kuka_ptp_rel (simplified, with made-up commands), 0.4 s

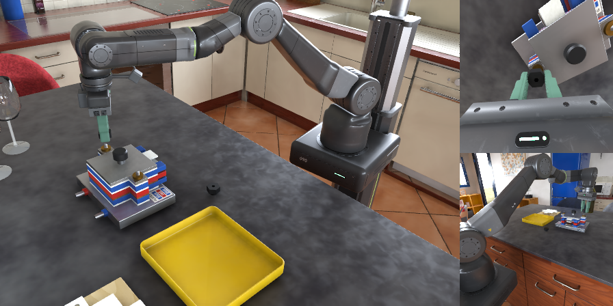R joints 23 63 25 0 92 -168, 704 -338 141, 0 0 -100, 57 82 0, 28. Torso joints 529. Base. Camera 1164 431 628, -66 -54 -53, -65 76 4

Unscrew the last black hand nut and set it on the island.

PTP_REL {A1 3.28, A2 -8.18, A3 14.51, A4 -0.18, A5 -6.38, A6 0.50}
GRIP(0.0)
